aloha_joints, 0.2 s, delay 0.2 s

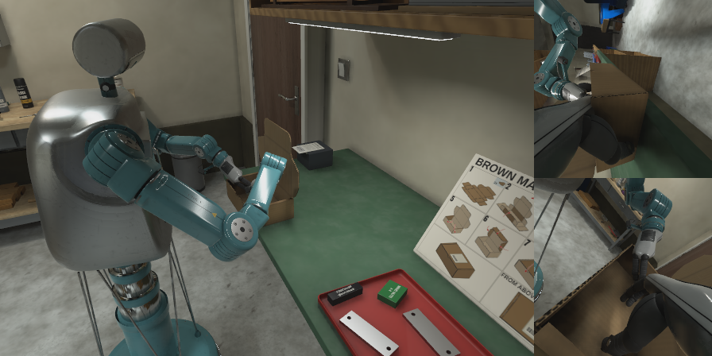R joints 51 22 -53 96 68 -73 -42, 449 -18 867, 9 1 -100, -6 100 1, 67, tips 14 6 124, 20 87 125, 4 89 125. L joints 25 45 -46 125 29 -45 -40, 451 121 872, 70 4 -71, -5 100 0, 7, tips 12 -33 123, 20 -56 124, 4 -54 125. Torso joints 307. Base. Camera 143 -991 1496, 28 84 -46, 94 -34 -5
[0.435, 0.794, -0.809, 2.190, 0.512, -0.790, -0.705, 0.07, 0.012, -0.033, 0.123, 0.020, -0.056, 0.124, 0.004, -0.054, 0.125, 0.882, 0.384, -0.931, 1.673, 1.186, -1.273, -0.727, 0.70, 0.014, 0.006, 0.124, 0.020, 0.087, 0.125, 0.004, 0.089, 0.125, 0.307, 0.000, 0.000, 0.000]

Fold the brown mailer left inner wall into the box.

[0.460, 0.802, -0.800, 2.221, 0.526, -0.830, -0.695, 0.12, 0.013, -0.030, 0.123, 0.021, -0.059, 0.124, 0.004, -0.057, 0.125, 0.866, 0.386, -0.937, 1.652, 1.182, -1.260, -0.748, 0.72, 0.015, 0.006, 0.125, 0.021, 0.089, 0.125, 0.004, 0.088, 0.125, 0.306, 0.000, 0.000, 0.000]
